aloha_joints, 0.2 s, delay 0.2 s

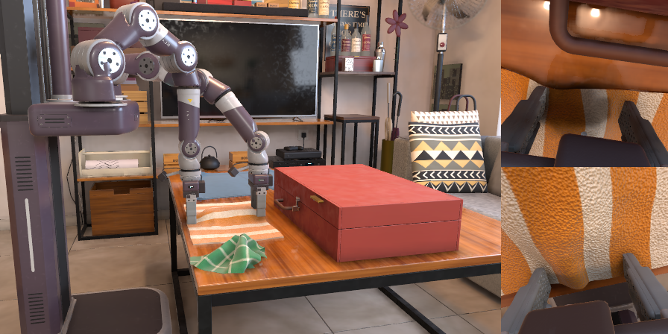R joints -34 47 61 72 32 0 6, 303 -27 20, 0 0 -100, -7 -100 0, 80. L joints -27 88 8 43 0 40 24, 522 -40 33, 0 0 -100, -5 -100 0, 80. Torso joints 619. Base. Camera 169 -1345 423, 24 95 -18, 97 -24 0
[-0.463, 1.541, 0.142, 0.759, -0.006, 0.697, 0.413, 0.85, -0.593, 0.826, 1.066, 1.252, 0.563, -0.006, 0.104, 0.85, 0.619, 0.000, 0.000, 0.000]

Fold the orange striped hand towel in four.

[-0.465, 1.543, 0.142, 0.757, -0.007, 0.698, 0.414, 0.85, -0.593, 0.825, 1.068, 1.251, 0.563, -0.006, 0.104, 0.85, 0.619, 0.000, 0.000, 0.000]
